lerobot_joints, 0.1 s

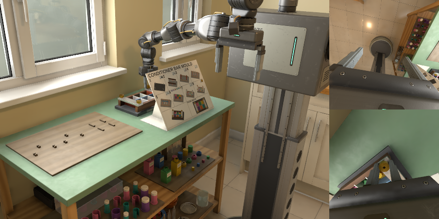R joints 106 118 -131 38 -67 16 -50, -91 -833 82, 0 0 -100, -92 40 0, 26. L joints 150 -3 -135 104 -29 49 -160, 456 33 452, 0 0 -100, 0 -100 0, 110. Torso joints 872. Base. Camera 1254 439 693, -71 -60 -38, -65 76 2
{"right_j1.pos": 105.6, "right_j2.pos": 117.9, "right_j3.pos": -131.3, "right_j4.pos": 38.1, "right_j5.pos": -66.6, "right_j6.pos": 16.5, "right_j7.pos": -50.4, "right_grip.pos": 24, "left_j1.pos": 150.1, "left_j2.pos": -3.0, "left_j3.pos": -134.5, "left_j4.pos": 103.8, "left_j5.pos": -29.3, "left_j6.pos": 48.5, "left_j7.pos": -160.5, "left_grip.pos": 100, "t1.pos": 872.0, "forward.pos": 0.0, "left.pos": 0.0, "turn_left.pos": 0.0}

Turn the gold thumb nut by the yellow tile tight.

{"right_j1.pos": 110.0, "right_j2.pos": 118.7, "right_j3.pos": -126.1, "right_j4.pos": 34.0, "right_j5.pos": -71.7, "right_j6.pos": 9.6, "right_j7.pos": -28.3, "right_grip.pos": 17, "left_j1.pos": 150.1, "left_j2.pos": -2.9, "left_j3.pos": -134.5, "left_j4.pos": 104.0, "left_j5.pos": -29.2, "left_j6.pos": 48.4, "left_j7.pos": -160.5, "left_grip.pos": 100, "t1.pos": 872.1, "forward.pos": -0.1, "left.pos": 0.1, "turn_left.pos": 0.0}
